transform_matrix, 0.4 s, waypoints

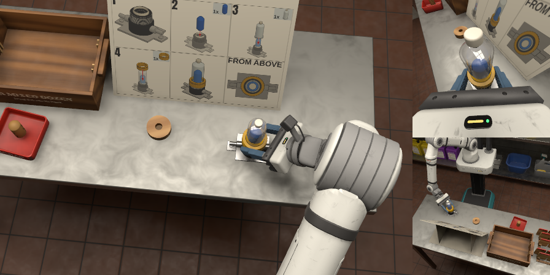R 593 -49 56, 40 68 -61, 86 -51 0, 58. Camera 139 58 1192, 37 0 -93, 2 -100 0
matrix: 0.314 0.859 0.405 0.593 0.521 -0.512 0.682 -0.049 0.794 -0.003 -0.609 0.056; gripper: 0.058

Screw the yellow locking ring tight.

matrix: 0.565 0.404 0.720 0.594 0.245 -0.915 0.321 -0.050 0.788 -0.005 -0.616 0.056; gripper: 0.053
